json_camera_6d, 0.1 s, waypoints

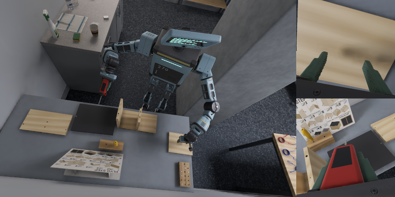R -331 -78 1065, -37 91 18, -92 -38 5, 42. L 307 393 1270, -14 48 87, -99 -15 -7, 70. Base. Camera 2058, 15 -47 -87
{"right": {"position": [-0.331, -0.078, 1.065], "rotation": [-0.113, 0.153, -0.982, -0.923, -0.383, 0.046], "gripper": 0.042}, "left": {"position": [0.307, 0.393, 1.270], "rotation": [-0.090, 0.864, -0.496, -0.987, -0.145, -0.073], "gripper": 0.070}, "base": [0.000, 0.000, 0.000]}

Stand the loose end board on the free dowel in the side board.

{"right": {"position": [-0.331, -0.079, 1.064], "rotation": [-0.103, 0.159, -0.982, -0.928, -0.370, 0.038], "gripper": 0.032}, "left": {"position": [0.306, 0.402, 1.283], "rotation": [-0.090, 0.863, -0.497, -0.987, -0.145, -0.073], "gripper": 0.070}, "base": [0.000, 0.000, 0.000]}
